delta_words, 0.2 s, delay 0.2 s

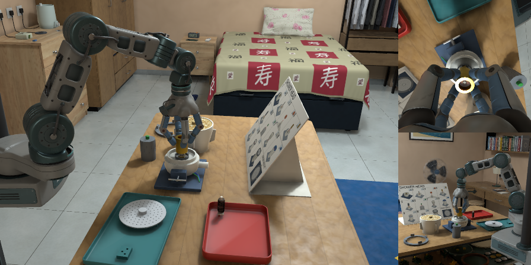R -50 540 1132, 0 100 1, -26 -1 97, 35, tips 0 -26 157, 26 0 157, 0 28 157, -27 0 157. Base. Camera 675, 0 41 91, 100 -1 0

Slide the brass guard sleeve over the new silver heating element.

R down 3 tipaway 0 close 15t500508497i488501495m500488495r512501495
